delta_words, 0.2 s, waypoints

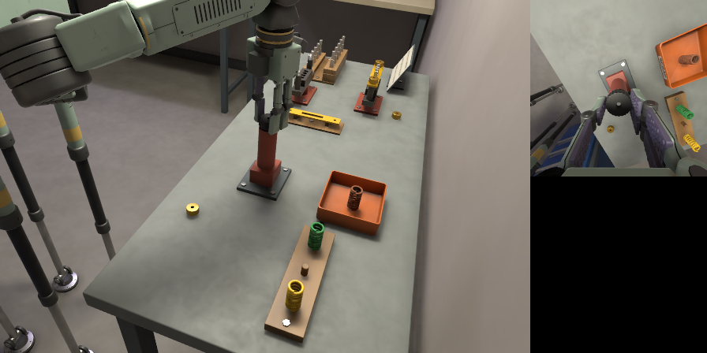R 28 382 661, 0 100 0, 73 0 -69, 38. Base. Camera 1394, 3 63 78, 100 -5 0

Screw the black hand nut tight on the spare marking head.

R right 1 cw 30 close 9 B500500500
